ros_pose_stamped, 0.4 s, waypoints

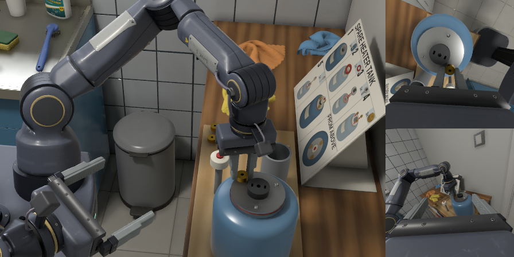R 300 -138 1173, 63 77 -14, 74 -64 -21, 110. L 491 112 983, 0 0 -100, -96 -26 0, 23. Base. Camera 448 -664 1773, -6 75 -66, 100 10 2
right_pose: {position: {x: 0.2996, y: -0.1375, z: 1.1732}, orientation: {x: -0.713, y: -0.248, z: -0.559, w: 0.343}}
right_gripper: {position: 0.1100}
left_pose: {position: {x: 0.4905, y: 0.1117, z: 0.9826}, orientation: {x: 0.795, y: -0.607, z: 0.003, w: 0.000}}
left_gripper: {position: 0.0230}
base: {forward: 0.0000, left: 0.0000, turn_left: 0.000}

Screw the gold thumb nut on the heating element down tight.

right_pose: {position: {x: 0.2995, y: -0.1375, z: 1.1734}, orientation: {x: -0.713, y: -0.248, z: -0.560, w: 0.343}}
left_pose: {position: {x: 0.4899, y: 0.1114, z: 0.9823}, orientation: {x: 0.813, y: -0.582, z: 0.002, w: 0.000}}
left_gripper: {position: 0.0380}
base: {forward: -0.0001, left: 0.0000, turn_left: 0.000}
